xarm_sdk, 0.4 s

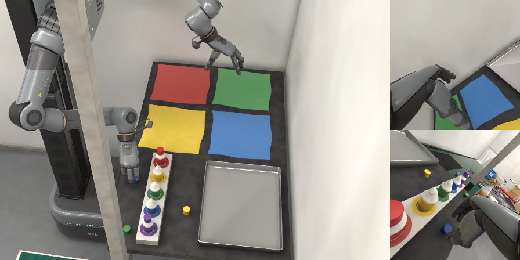R 299 -369 56, 1 0 -100, 17 -98 0, 36, tips 17 20 123, 26 73 124, 6 73 124, -13 40 67. L 602 -75 345, 0 0 -100, -100 0 0, 96, tips 17 13 122, 29 -106 123, 6 -107 125, -18 -107 121. Base. Camera 587 -1446 1492, -4 68 -74, 100 9 2
right.set_servo_cartesian([299.3, -369.2, 56.1, 179.9, -0.4, 10.0])
right.set_gripper_position(323)
right.move_thumb(16.7, 20.0, 123.1)
right.move_index(25.9, 72.9, 124.3)
right.move_middle(5.6, 73.0, 124.1)
right.move_ring(-13.1, 40.3, 66.5)
left.set_servo_cartesian([601.8, -75.3, 344.9, -180.0, 0.0, -90.0])
left.set_gripper_position(850)
left.move_thumb(16.8, 12.6, 122.0)
left.move_index(29.1, -106.0, 123.5)
left.move_middle(5.6, -106.9, 124.6)
left.move_ring(-18.0, -107.0, 121.0)
base.move(0.0, 0.0, 0.0)

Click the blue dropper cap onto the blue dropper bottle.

right.set_servo_cartesian([299.4, -369.0, 47.6, 180.0, -0.5, 10.0])
right.set_gripper_position(324)
right.move_thumb(16.8, 20.1, 123.1)
right.move_index(26.1, 73.7, 124.1)
right.move_middle(5.6, 72.9, 124.2)
right.move_ring(-13.1, 40.3, 66.6)
left.set_servo_cartesian([601.9, -75.4, 344.5, -180.0, 0.0, -90.0])
